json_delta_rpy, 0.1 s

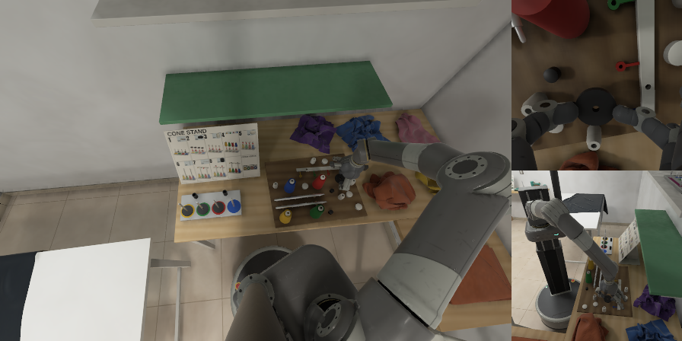R 557 333 48, 0 0 -100, 65 76 0, 41, tips 0 -34 158, 30 111 168, 0 30 160, -30 109 169. Base. Head 59 64. Camera -27 210 976, 23 37 -90, 86 -52 0

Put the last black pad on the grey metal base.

{"arm": {"position": {"x": -13.1, "y": 9.0, "z": 23.1}, "rotation": {"roll": -0.3, "pitch": -0.3, "yaw": 0.1}, "grip": 0.17, "thumb": {"thumb_x": 0.0, "thumb_y": 1.1, "thumb_z": -0.5}, "middle": {"middle_x": 0.0, "middle_y": -1.0, "middle_z": -0.4}, "ring": {"ring_x": 0.0, "ring_y": -1.6, "ring_z": 0.8}}}
